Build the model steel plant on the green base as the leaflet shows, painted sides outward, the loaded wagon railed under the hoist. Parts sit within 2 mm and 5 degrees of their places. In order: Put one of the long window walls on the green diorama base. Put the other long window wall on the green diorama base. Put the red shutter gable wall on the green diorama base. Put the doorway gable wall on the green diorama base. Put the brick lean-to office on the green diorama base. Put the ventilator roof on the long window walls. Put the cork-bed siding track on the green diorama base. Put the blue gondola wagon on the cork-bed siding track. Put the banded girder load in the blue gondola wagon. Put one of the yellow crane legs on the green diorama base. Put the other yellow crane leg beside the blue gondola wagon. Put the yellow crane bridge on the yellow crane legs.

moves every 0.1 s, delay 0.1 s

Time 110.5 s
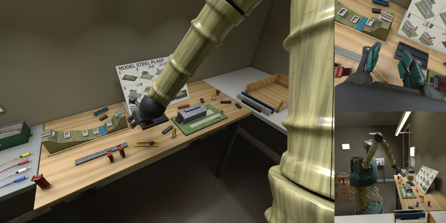C538 R464616382459574553579500562056e554474331 E478538

R474502486501482502500e512515518
R474502485501482502500e510515517
R473503484501481502500
R474504485501481502500
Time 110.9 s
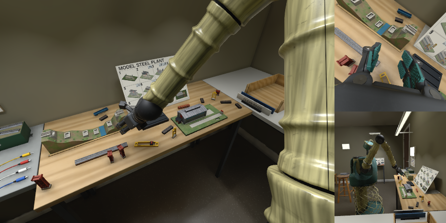C538 R452617375444572540558499581056e559480339 E478538

R474503486500482502500
R473503485500482502500
R474503484500481502500
R474504485500481503500
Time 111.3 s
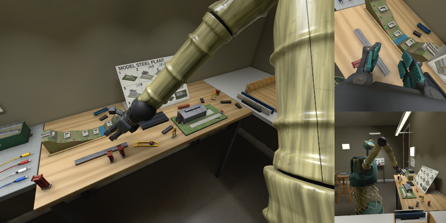C538 R440618368433571524533500594056e560488347 E478538

R474504486500482503500
R474504486500482502500
R473504484500481502500
R473505484499481502500
